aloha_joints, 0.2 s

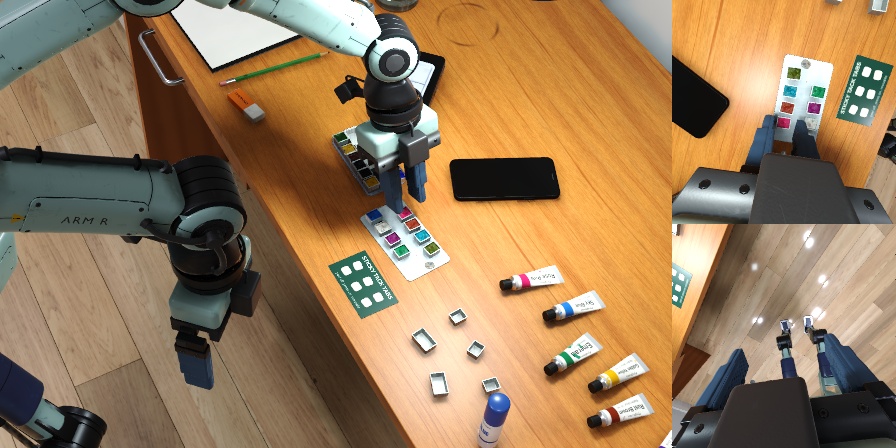R joints -52 36 -23 86 -9 64 35, 359 54 195, 0 0 -100, 0 -100 0, 94. L joints 28 41 4 67 -1 49 -70, 480 405 44, 23 -19 -96, -65 -76 -1, 25. Torso joints 286. Camera 613 -458 1165, -15 57 -81, 96 29 3
[0.488, 0.723, 0.070, 1.163, -0.020, 0.861, -1.221, 0.27, -0.905, 0.624, -0.396, 1.503, -0.159, 1.124, 0.618, 1.00, 0.286]

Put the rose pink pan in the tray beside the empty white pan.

[0.513, 0.739, 0.102, 1.165, 0.016, 0.831, -1.246, 0.27, -0.905, 0.623, -0.396, 1.504, -0.159, 1.124, 0.618, 1.00, 0.286]
